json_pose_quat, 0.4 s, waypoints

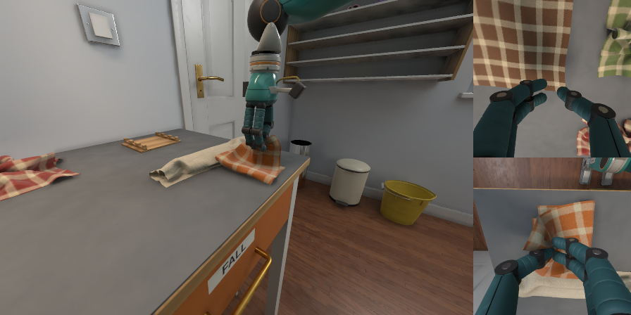R 347 -400 232, 1 0 -100, -8 100 0, 0, tips 0 -5 142, 12 7 145, -12 7 144. L 511 197 272, 1 0 -100, 100 0 1, 14, tips 0 16 145, 12 -15 146, -12 -15 147. Base. Head -52 22. Camera 156 -73 349, 58 -73 -37, -78 -62 0
{"right": {"position": [0.347, -0.400, 0.232], "rotation": [0.003, -0.039, 0.999, -0.001], "gripper": 0.000, "thumb": [0.000, -0.005, 0.142], "index": [0.012, 0.007, 0.145], "middle": [-0.012, 0.007, 0.144]}, "left": {"position": [0.511, 0.197, 0.272], "rotation": [0.003, 0.706, 0.708, 0.002], "gripper": 0.014, "thumb": [0.000, 0.016, 0.145], "index": [0.012, -0.015, 0.146], "middle": [-0.012, -0.015, 0.147]}, "base": [0.000, 0.000, 0.000], "head": [-0.901, 0.384]}

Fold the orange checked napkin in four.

{"right": {"position": [0.345, -0.384, 0.210], "rotation": [0.003, -0.039, 0.999, 0.015], "thumb": [0.000, 0.012, 0.133], "index": [0.012, -0.007, 0.138], "middle": [-0.012, -0.008, 0.137]}, "left": {"thumb": [0.000, 0.016, 0.146]}}
